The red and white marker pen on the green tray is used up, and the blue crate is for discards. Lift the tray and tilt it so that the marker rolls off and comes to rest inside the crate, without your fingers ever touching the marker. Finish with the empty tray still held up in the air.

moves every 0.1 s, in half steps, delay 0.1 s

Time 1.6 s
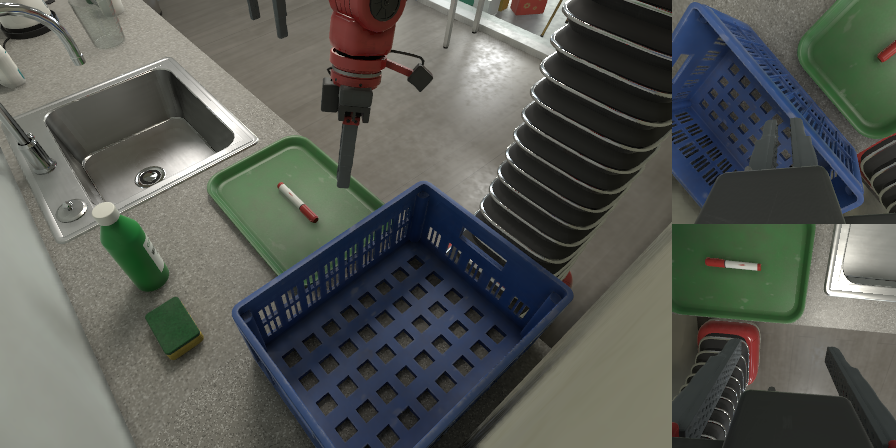C552 R467593437500600500438500578080e507530466 L498612358486595471501530595011e553550398

L448574616476548504500
L458578617476548504500e519600582
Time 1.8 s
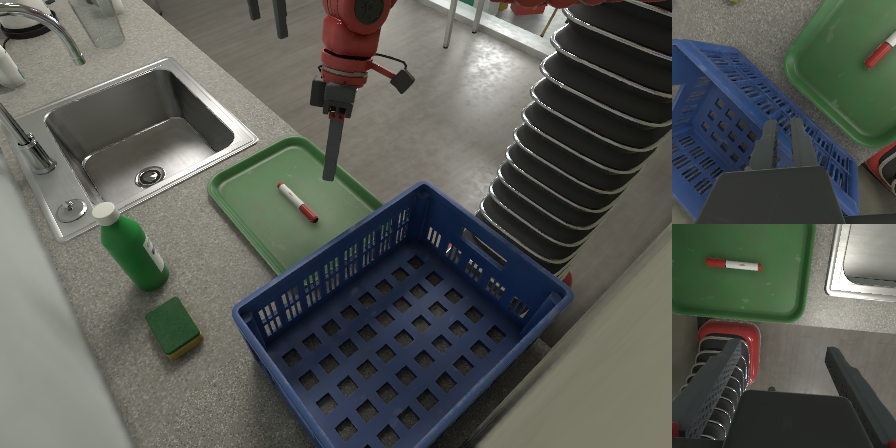C552 R467593437500600500438500578080e507530466 L493617367481592467513536592011e552557405

L471582619477548506500e529606575
L482586619477546506500
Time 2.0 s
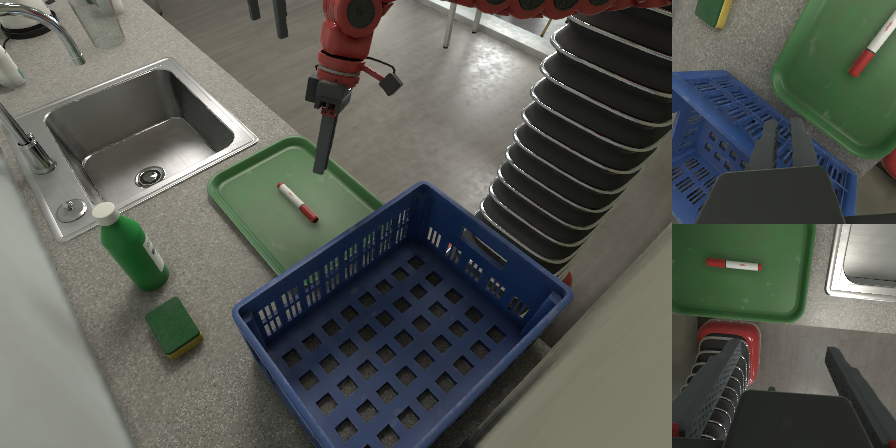C552 R467593437500600500438500578080e507530466 L489624376476590464524542588011e554565412

L492586617479546504500
L503590617479544504500
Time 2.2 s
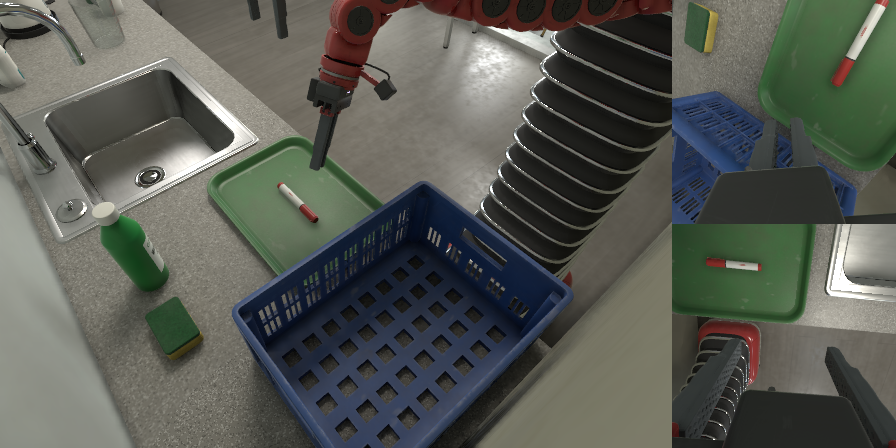C552 R467593437500600500438500578080e507530466 L487630385470587462534547581011e556573417

L518594615480542503500
L530596613480540503500
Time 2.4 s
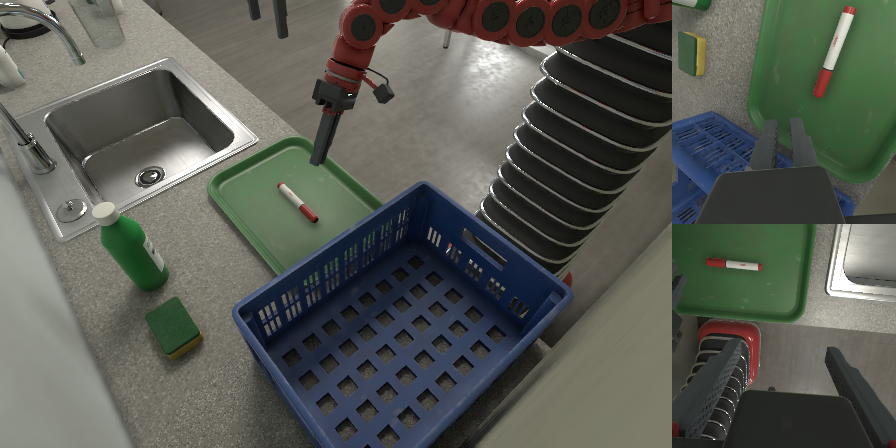C552 R468593437500600500438500578080e507530465 L487637394465585460543552574011e560582421

L543596609483536503500
L554598604484534501500
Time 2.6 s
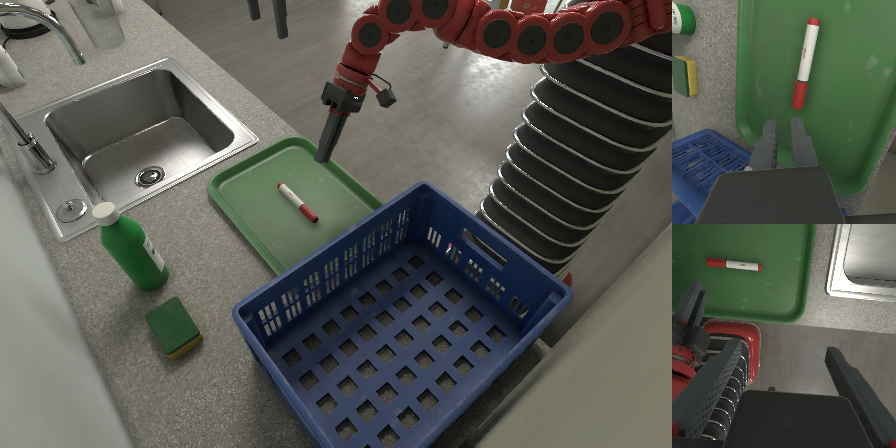C552 R468593437500600500438500578080e507530465 L490645403461583460550556566011e565591424

L562594599487530501500
L566590590489526503500
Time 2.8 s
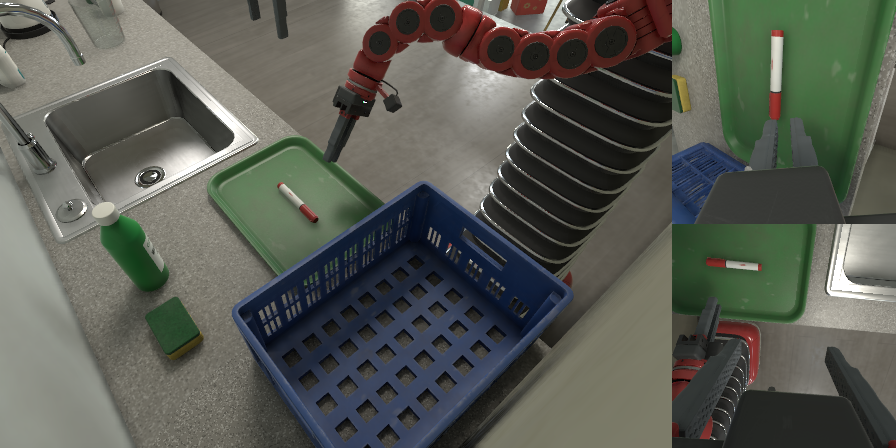C552 R468593437500600500438500578080e507530465 L494652411457581460555559559011e570600425

L562576574493520501500
L552558553494514500500
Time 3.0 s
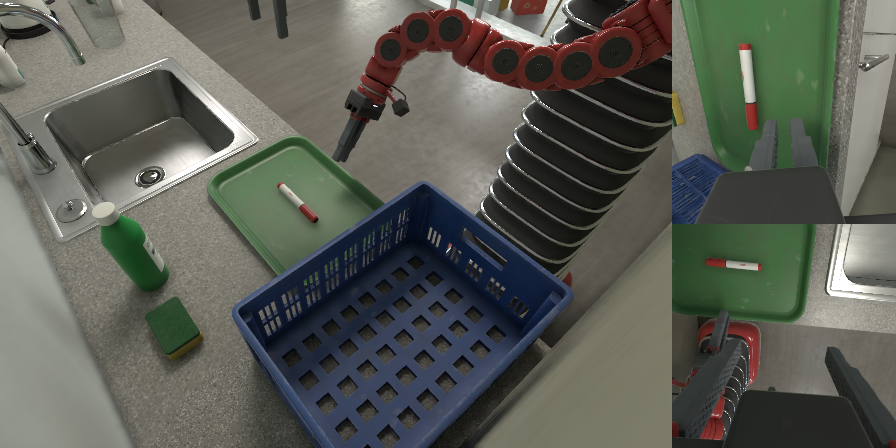C552 R468593437500600500438500578080e507530465 L499659418453579461559561553011e576607427

L534534534497508500500
L521520516
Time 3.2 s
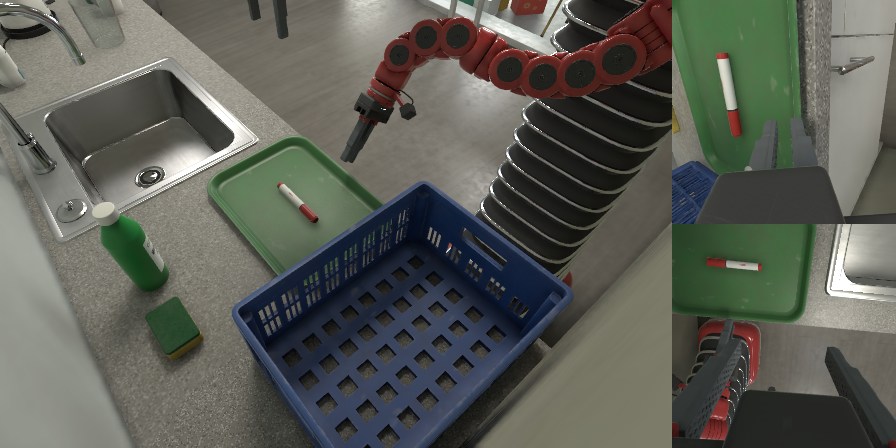C552 R468593437500600500438500578080e507530465 L502664423452579461561562550011e580612428

hold
hold
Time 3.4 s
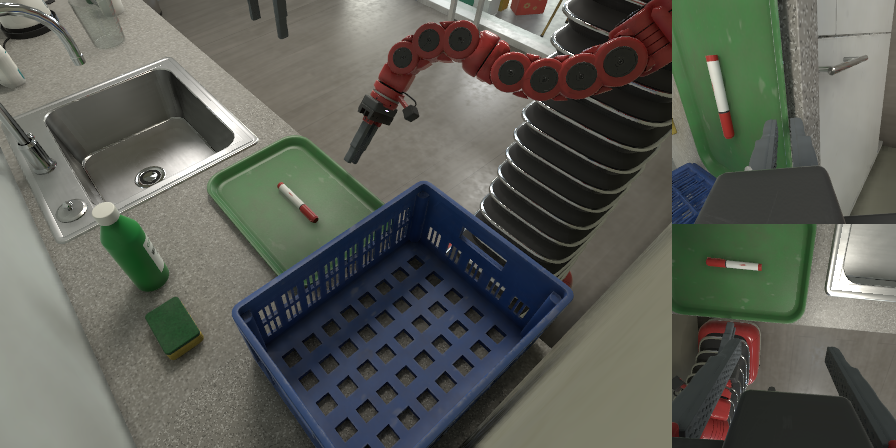C552 R468593437500600500438500578080e507530465 L504665424451578461561562549011e582614428

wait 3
L503496500
L506494500
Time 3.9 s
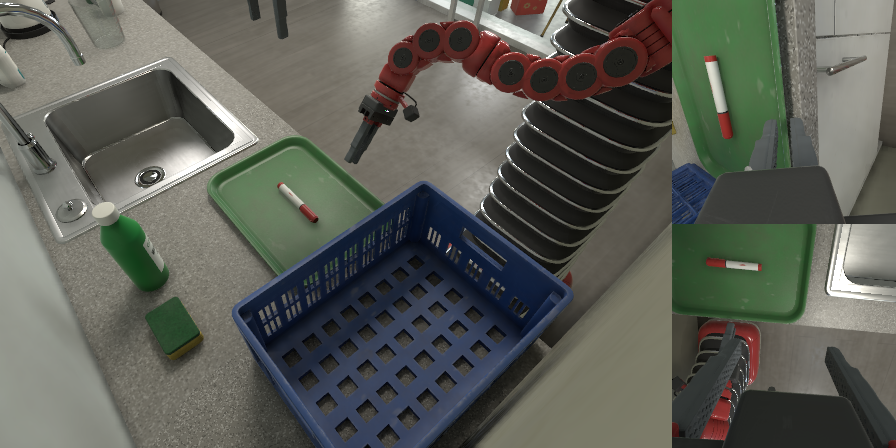C552 R468593437500600500438500578080e507530465 L504666424452578461561562549011e582614428

hold
hold
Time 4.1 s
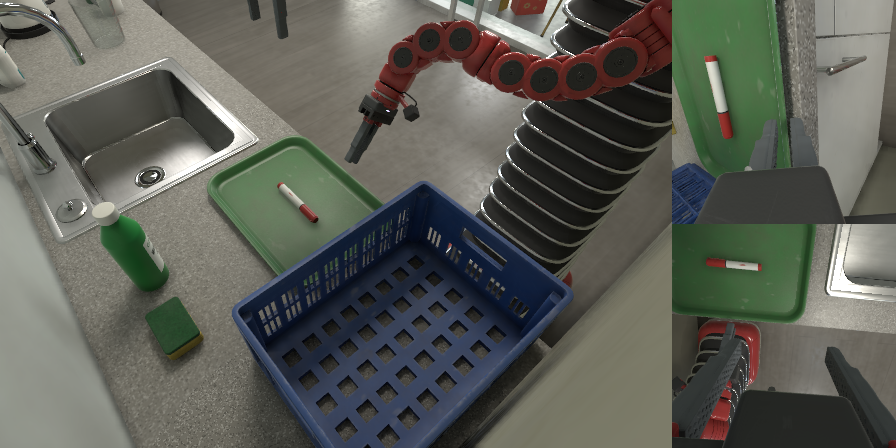C552 R468593437500600500438500578080e507530465 L504665424452578461562562549011e582614428

hold
L501498499
L494506494
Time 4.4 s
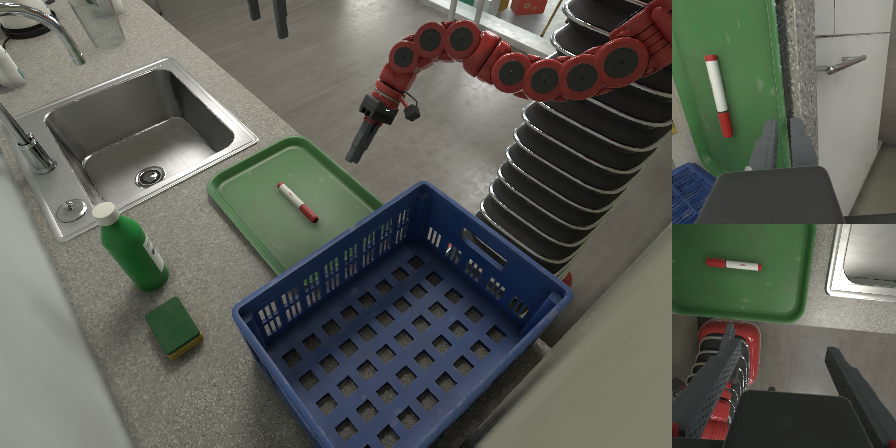C552 R468593437500600500438500578080e507530465 L504665424452579461561562549011e582614428

L485516490499500501500
L480524486
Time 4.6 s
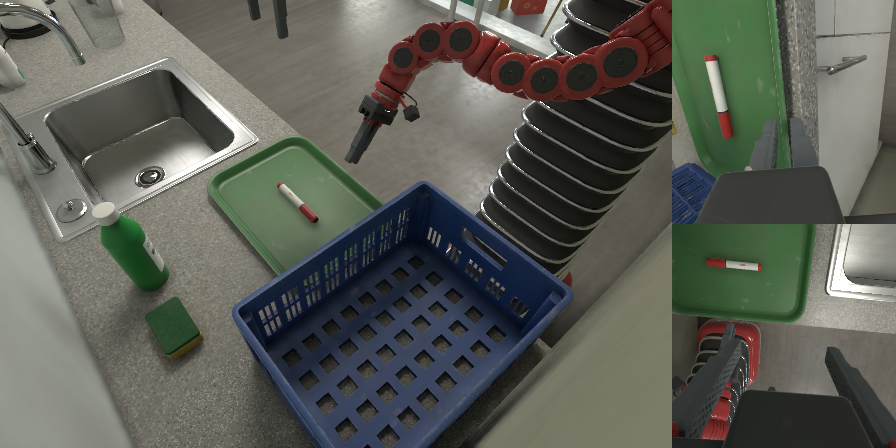C552 R468593437500600500438500578080e507530465 L504666424452578461561562549011e582614428

L480530483
L485526484
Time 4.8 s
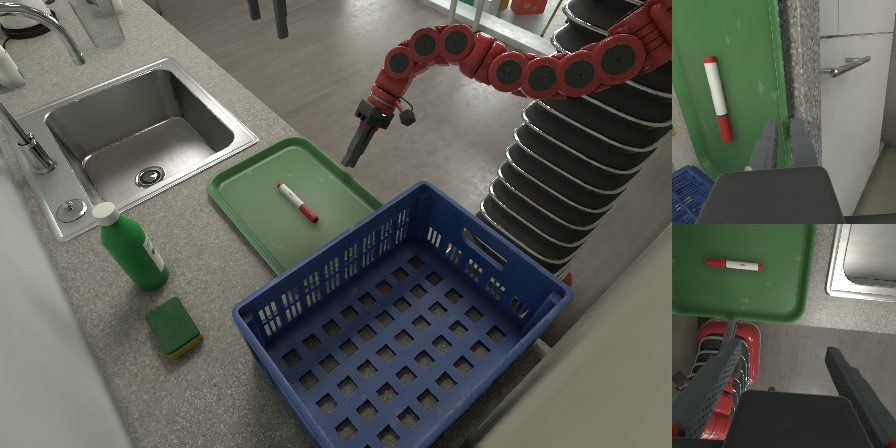C552 R468593437500600500438500578080e507530465 L502668423451578461561562549011e581614429

L489522486
L501514496
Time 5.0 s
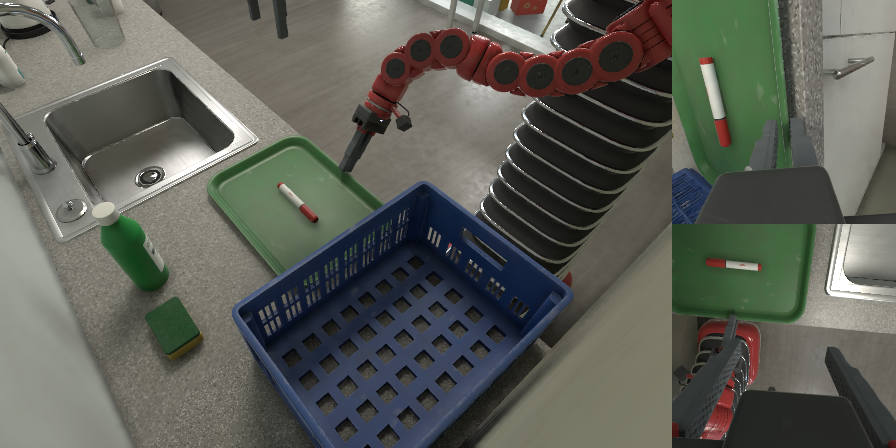C552 R468593437500600500438500578080e507530465 L500670421451578461561562549011e580614430

L513506507
L525502517
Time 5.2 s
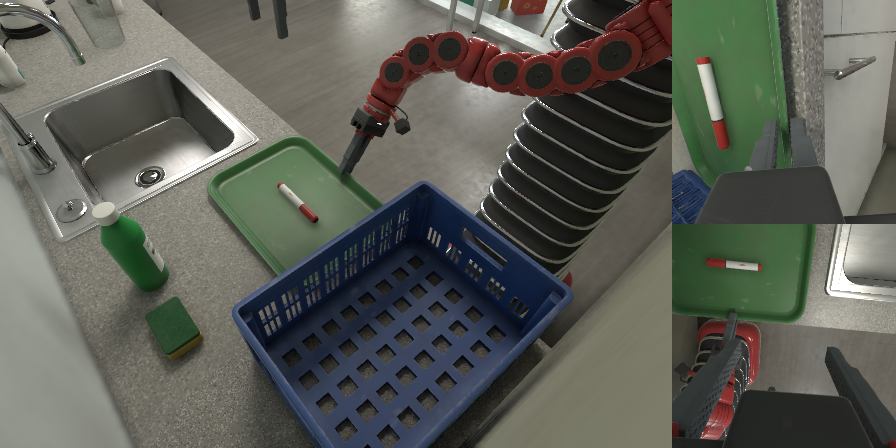C552 R468593437500600500438500578080e507530465 L500672421451578461561562548011e580615430

L535498524
L537498526
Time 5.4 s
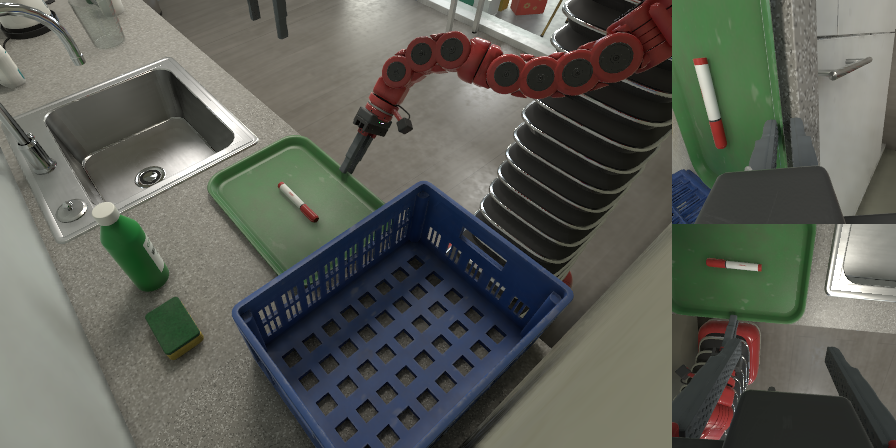C552 R468593437500600500438500578080e507530465 L501672422451578461561563548012e581616430

L531502520
L511508509
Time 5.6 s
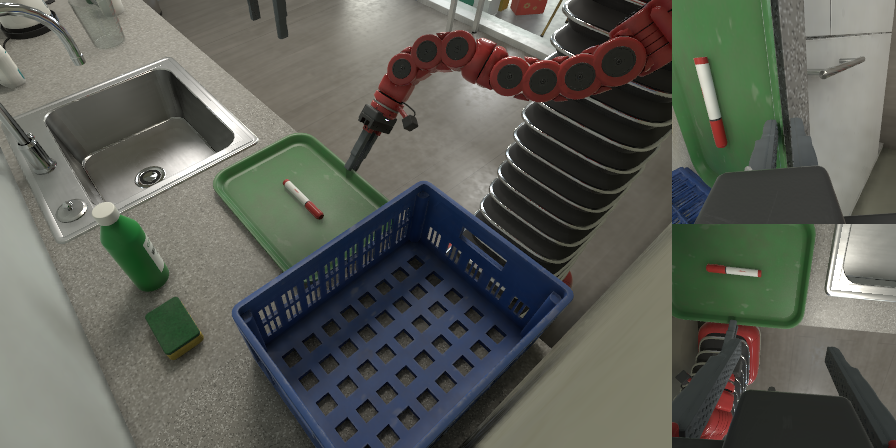C552 R468593437500600500438500578080e507530465 L504672424451578461561563548012e583617430

L497514497
L489518491
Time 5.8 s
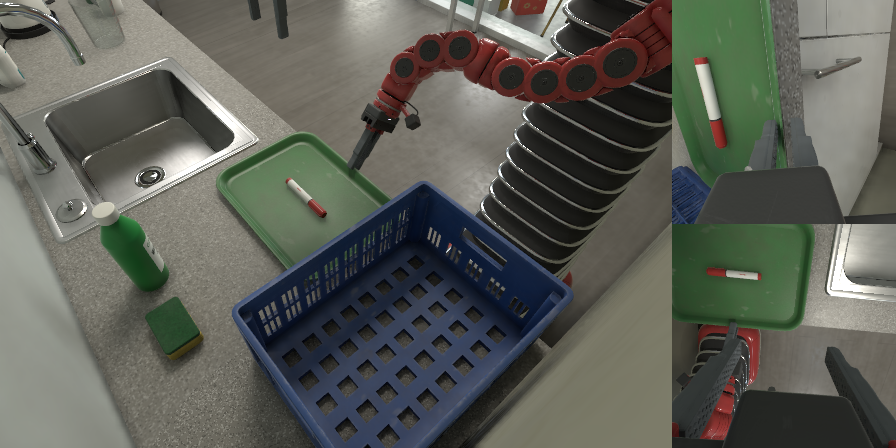C552 R468593437500600500438500578080e507530465 L505672425451578461561563548012e584618430

L489518491
hold
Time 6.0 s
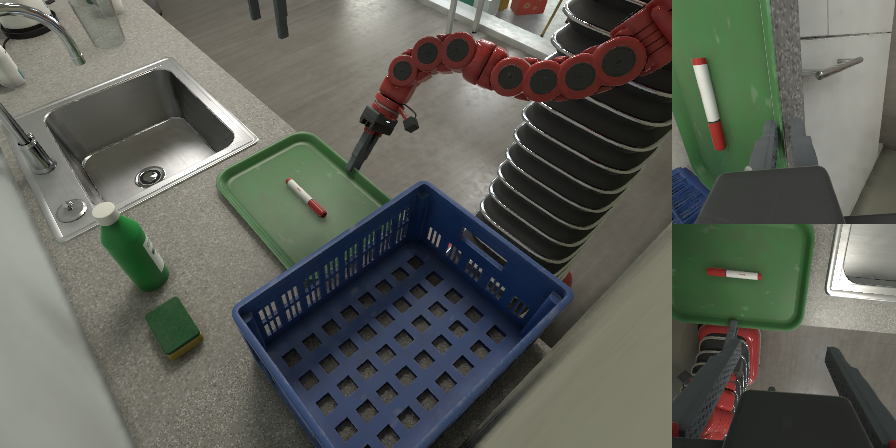C552 R468593437500600500438500578080e507530465 L504673424451578461561563548012e583618430

hold
hold
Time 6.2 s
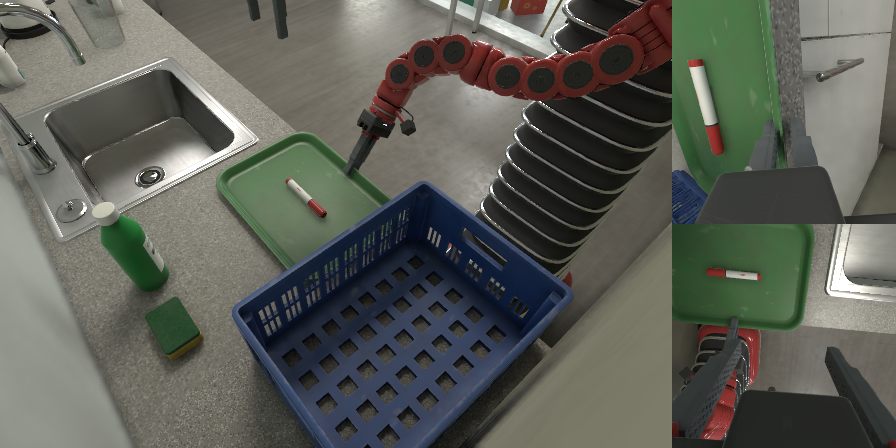C552 R467593437500600500438500578080e507530465 L503675424451578461561563548012e583617431

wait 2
L499498496
L496498493500500500488
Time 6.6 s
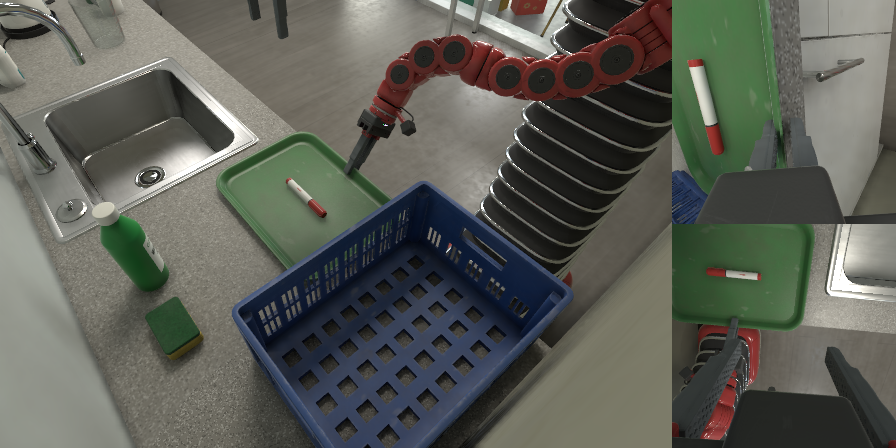C552 R468593437500600500438500578080e507530465 L503675424451578461561563548012e583618431

L496498493
hold
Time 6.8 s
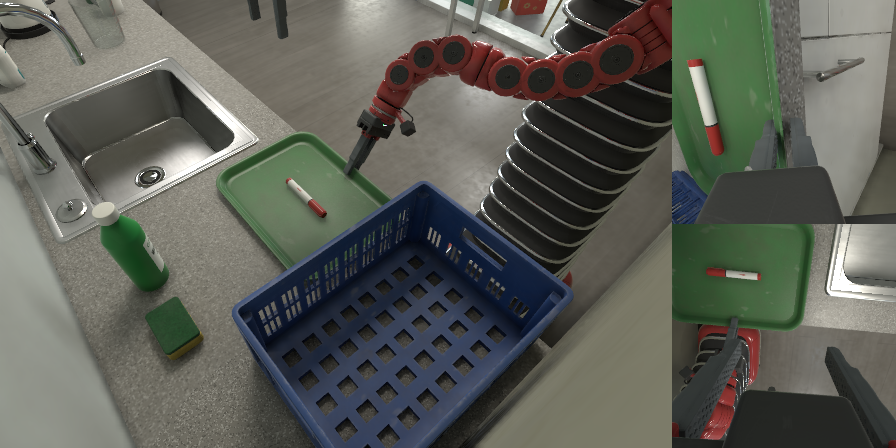C552 R468593437500600500438500578080e507530465 L503675423451578461561563548011e582617431

L501500499
hold
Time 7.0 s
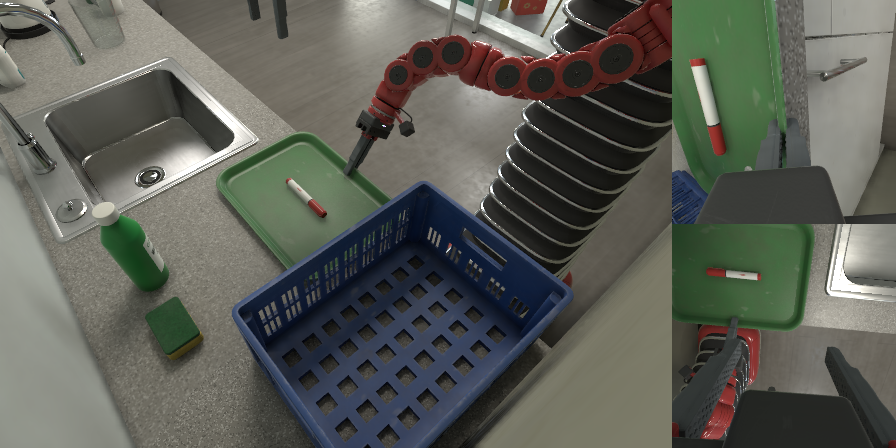C552 R468593437500600500438500578080e507530465 L502675423451578461561563548003e582617430

L501498499
R503498500 L501494499
L501484499
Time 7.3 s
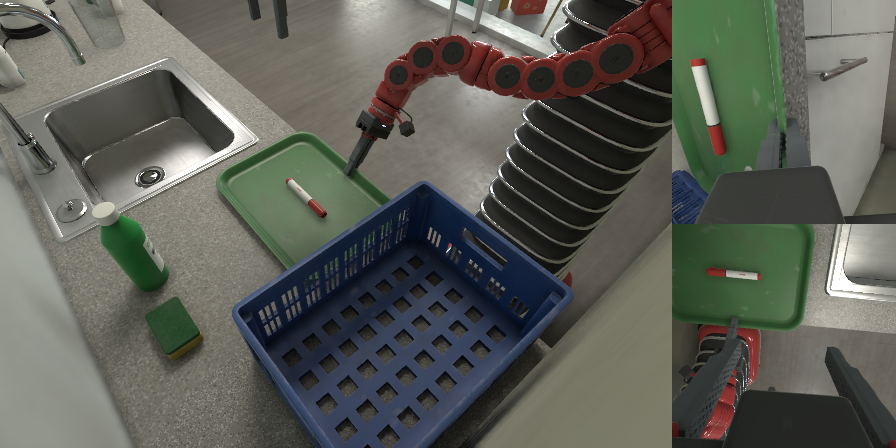C552 R468593437500600500438500578080e507530465 L502675423451578461561563548003e582617430

L501472499
L500452500501498501500
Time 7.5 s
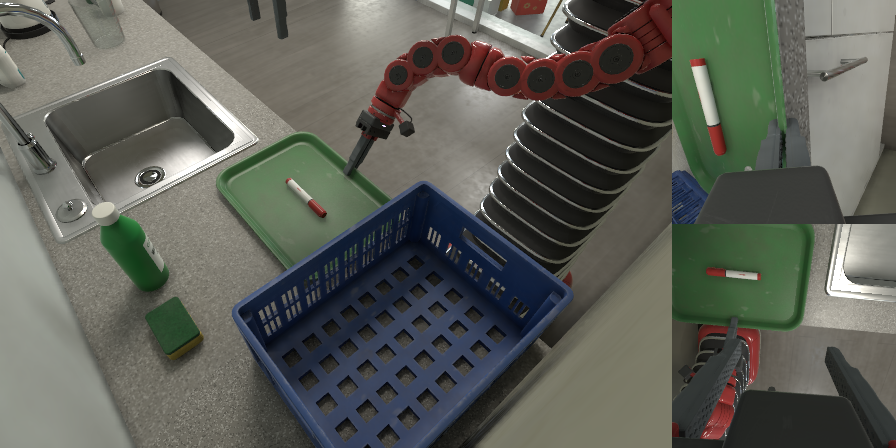C552 R467593437500600500438500578080e507530465 L502674423451578461561563548003e582617430

L497434497500496503500
L494412497
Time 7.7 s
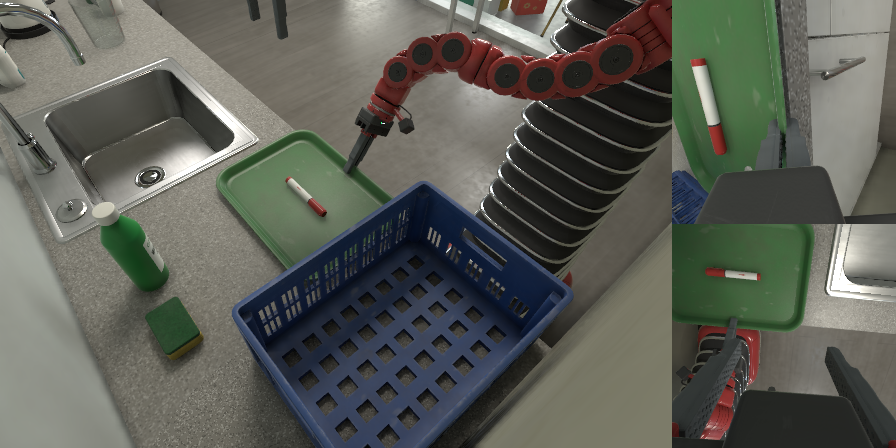C552 R467593437500600500438500578080e507530465 L502672423453579462562561549003e581616430

L492394497496496504500
L489378497496494504500e476442504
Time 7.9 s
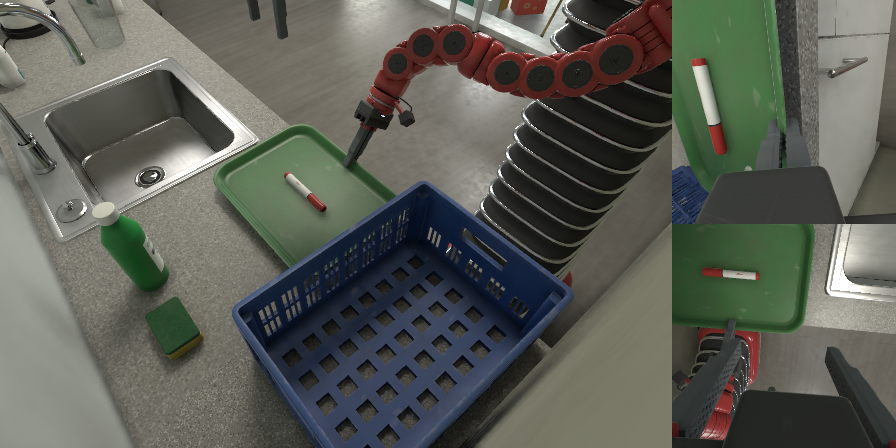C552 R467593437500600500438500578080e507530466 L502667423453579461561561551003e580614429

Re496500496 L486370497497494506500e473430510
L484366496497492506500
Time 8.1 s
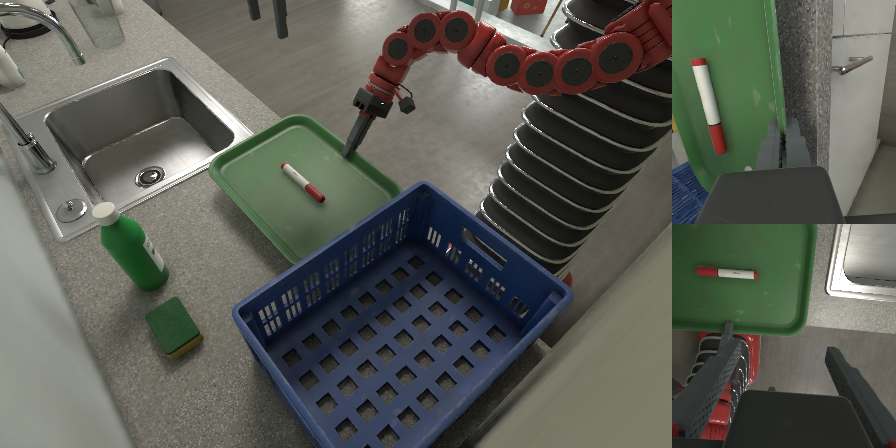C552 R468593437500600500438500578080e507530466 L501658423454579460561561551003e578610430

L484364498497494506500
L486366497497494506500
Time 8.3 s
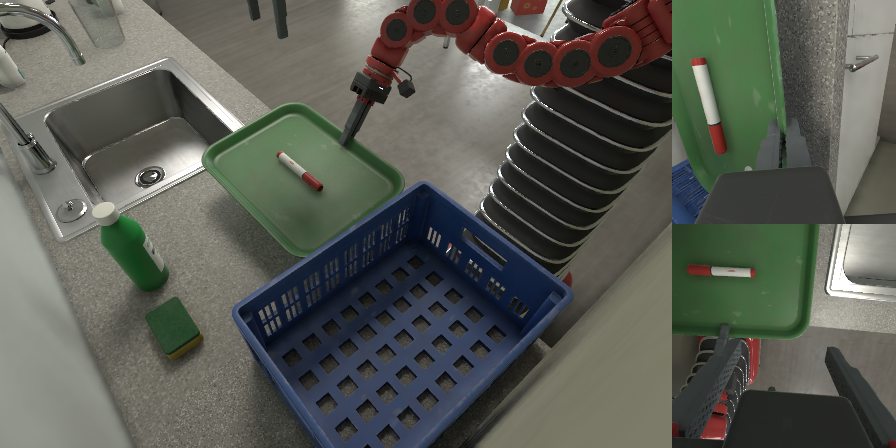C552 R467593437500600500438500578080e507530466 L500649422455579460560561552003e576604430

L489370497497494506500
L489384497497494506500
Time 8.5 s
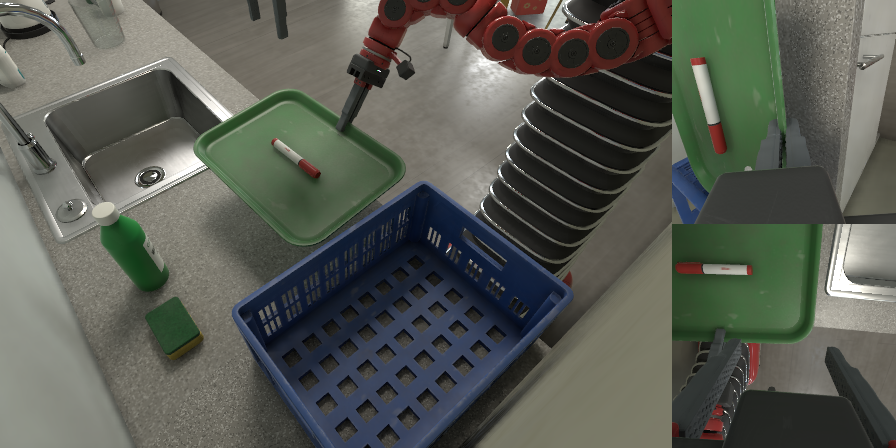C552 R467593437500600500438500578080e507531466 L499639422455579459559561554003e574597432

L492402497e490432527
L494426497497496506500e496444524
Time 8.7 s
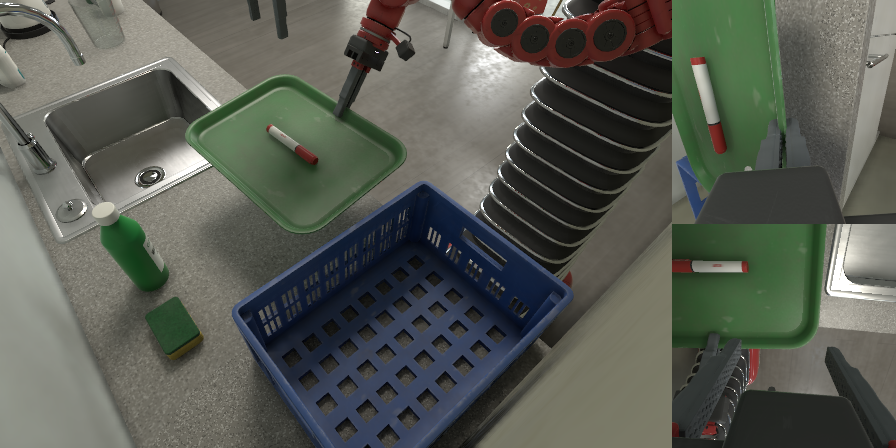C552 R467593437500600500438500578080e507531466 L498630422456579458557561555003e572592434

L500448497e503458520
L503468497
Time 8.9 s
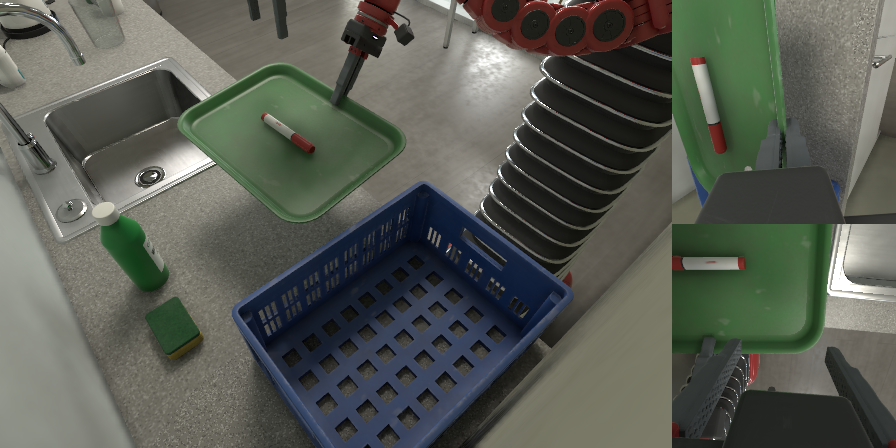C552 R467593437500600500438500578080e507531466 L497624422456579458557561555003e571586435

L503480500496500504500
hold
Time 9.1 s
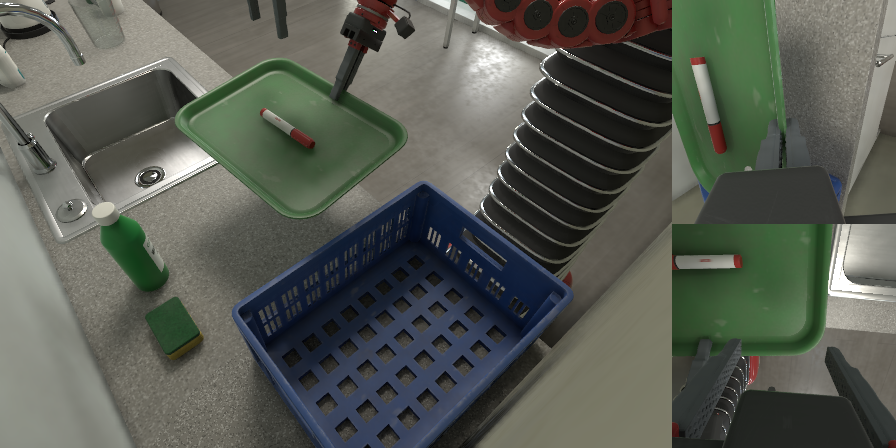C552 R467593437500600500438500578080e507531466 L497621422456579457556561556003e571584436

hold
L503494500496500504500
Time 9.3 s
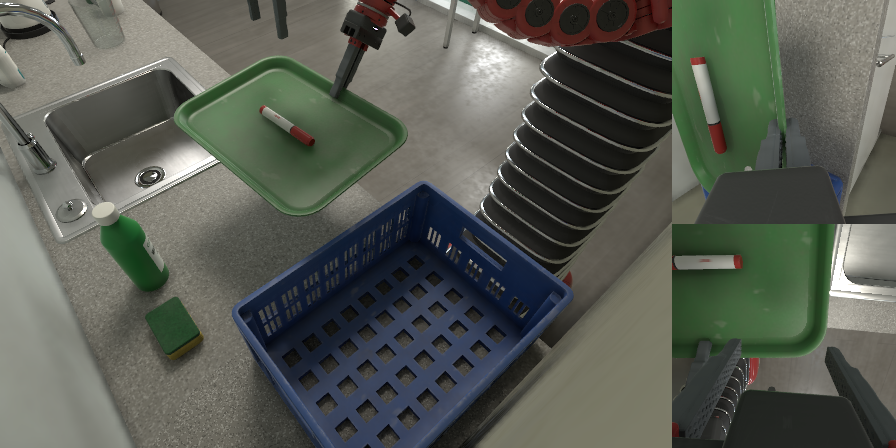C552 R468593437500600500438500578080e507531465 L497621422456579457556561555003e571583437

hold
L504494499494500506500
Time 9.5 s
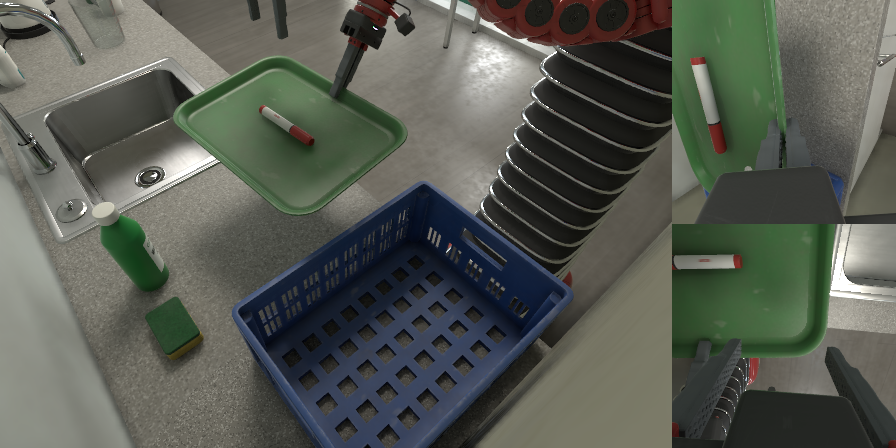C552 R467593437500600500438500578080e507531465 L497621422456579457556562555003e571583437

hold
hold
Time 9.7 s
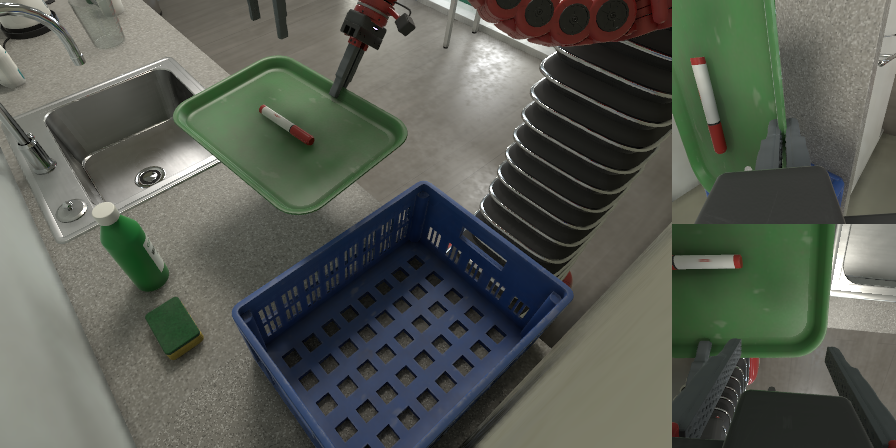C552 R467593437500600500438500578080e507531466 L497621422456578456556562555003e571583437

L504492496499496504500
L506492489499494504500
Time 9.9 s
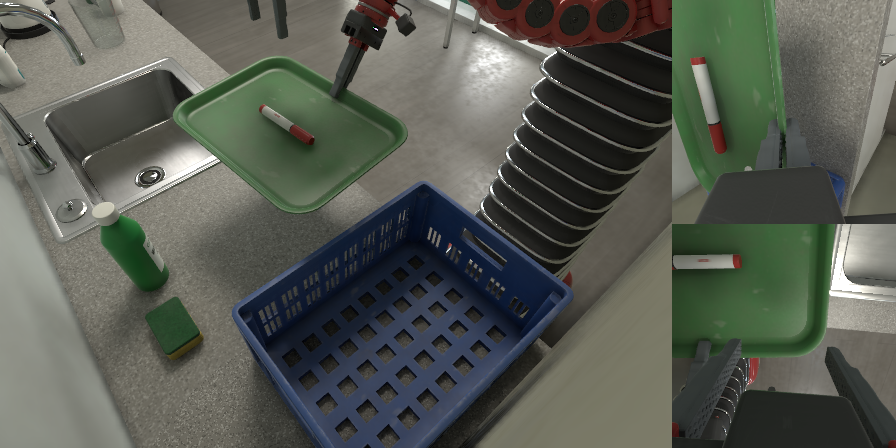C552 R467593437500600500438500578080e507531466 L497620422455578456556563554003e572584437

L510488479499488504500
L513486468499482507500
